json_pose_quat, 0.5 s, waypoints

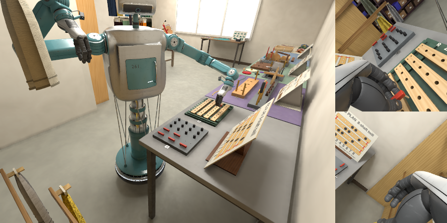R 356 -330 432, 0 0 -100, 95 30 0, 33, tips 15 23 124, 24 71 125, 6 70 125. L 387 460 69, 0 -1 -100, -40 92 -1, 5, tips 15 -37 124, 24 -57 125, 6 -58 125. Base. Camera 1105 -369 595, -75 43 -50, 48 88 4
{"right": {"position": [0.356, -0.330, 0.432], "rotation": [0.000, -0.593, -0.805, -0.001], "gripper": 0.033, "thumb": [0.015, 0.023, 0.124], "index": [0.024, 0.071, 0.125], "middle": [0.006, 0.070, 0.125]}, "left": {"position": [0.387, 0.460, 0.069], "rotation": [0.001, 0.206, -0.979, 0.005], "gripper": 0.005, "thumb": [0.015, -0.037, 0.124], "index": [0.024, -0.057, 0.125], "middle": [0.006, -0.058, 0.125]}, "base": [0.000, 0.000, 0.000]}

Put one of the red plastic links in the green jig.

{"right": {"rotation": [-0.001, -0.593, -0.805, -0.001]}, "left": {"position": [0.335, 0.571, 0.069], "rotation": [0.003, 0.205, -0.979, 0.003], "gripper": 0.000, "thumb": [0.016, -0.048, 0.121], "index": [0.022, -0.050, 0.123], "middle": [0.006, -0.052, 0.123]}}
